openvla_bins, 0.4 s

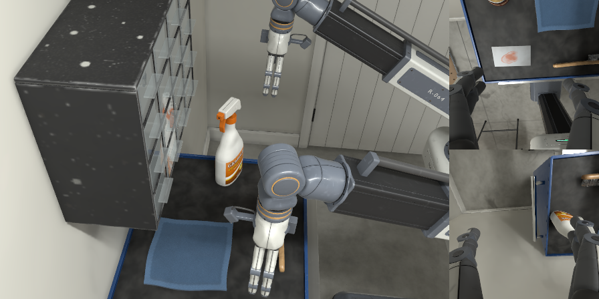R 131 -207 1312, -7 69 72, -14 71 -69, 126, tips 0 -75 146, 12 74 147, -12 74 147. L 77 206 904, -4 71 71, 23 -68 70, 116, tips 0 67 146, 12 -66 147, -12 -66 147. Camera 1978, 1 -72 -70

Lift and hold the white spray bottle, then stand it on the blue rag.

121 181 88 155 101 194 255 128 128 128 128 128 128 128 128 128 118 118 134 128 167 198 195 128 122 128 128 133 128 128 133 128
